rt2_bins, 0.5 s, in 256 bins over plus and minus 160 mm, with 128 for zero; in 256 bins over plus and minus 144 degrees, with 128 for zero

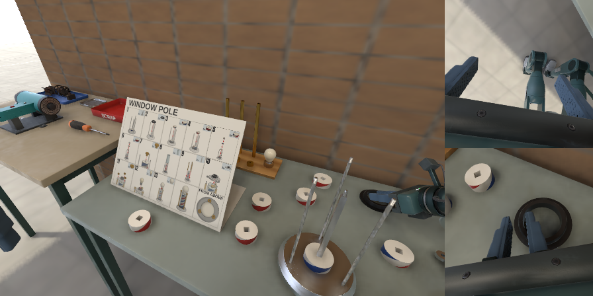R 499 -524 47, 77 15 -62, 19 -98 -1, 20. L 330 309 237, -1 0 -100, 0 -100 0, 110. Base. Head -8 32. Camera 118 -12 491, 84 -12 -53, -14 -99 0

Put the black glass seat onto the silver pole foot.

0 137 130 109 128 128 128 215 128 128 128 128 128 128 0 128 128 128 128 128
